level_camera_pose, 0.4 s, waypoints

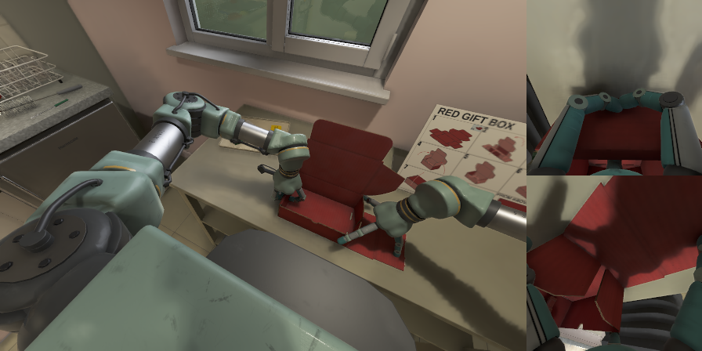R 308 567 227, -31 95 7, -11 4 -99, 142, tips 0 -109 127, 96 55 128, -95 55 129. L 74 576 352, 0 100 0, -8 0 100, 13, tips 0 16 130, -1 5 129, -20 -11 131. Base. Head 27 52. Camera 596, 0 79 62, 100 0 0
R577642307469595507489504401142t500500500i500500500m500500500 L518644338500600500492500600013t500500500i500500500m500500500 B500500500 E500500

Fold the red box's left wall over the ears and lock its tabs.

R576643307466594508491505401142t500499500i493496506 L519644338500600500492500600014t500501500i493498497m505502497 E500499
